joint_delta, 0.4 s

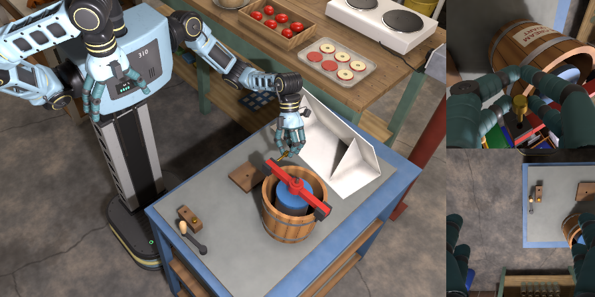R joints -23 146 65 83 -38 113 138, 372 -175 593, 0 0 -100, 0 100 0, 112, tips 19 -66 131, 19 66 131, -19 66 131, -19 -66 131. L joints 22 30 -2 105 -133 91 10, 556 271 211, 48 -30 -83, 87 0 50, 0, tips 19 6 131, 19 -7 131, -19 -16 131, -19 14 131. Torso joints 767. Base. Camera 1019 -422 1199, -48 42 -77, 66 75 0

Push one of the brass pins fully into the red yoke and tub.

L500492492504501498506500t500498500i500503499m500504499r500496499 B500500500
